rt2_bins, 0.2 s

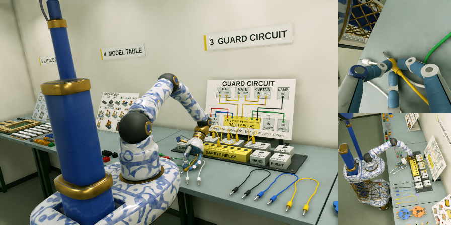R 398 61 756, -77 -4 -64, 64 3 -77, 13, tips 0 -13 147, 14 5 146, -14 5 147. Base. Camera -553 -697 1322, 73 64 -24, 63 -77 -12

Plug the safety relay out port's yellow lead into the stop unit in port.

0 128 128 128 128 128 128 240 128 130 128 130 130 128 129 127 128 128 128 128
